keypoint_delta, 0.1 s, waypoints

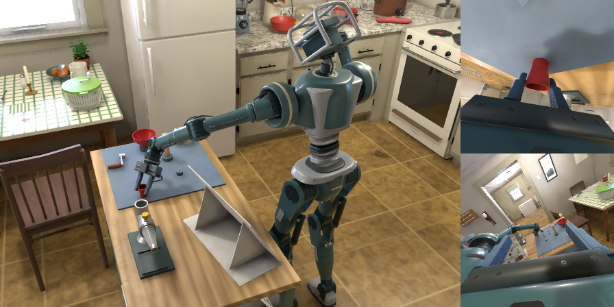R 330 719 2061, -95 7 -30, -26 28 92, 110. L -393 1200 1569, -30 77 -56, 88 0 -47, 43. Base. Camera 1248, 0 54 84, 100 0 0

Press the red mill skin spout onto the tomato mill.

L500500500492500505509499496 B500500500
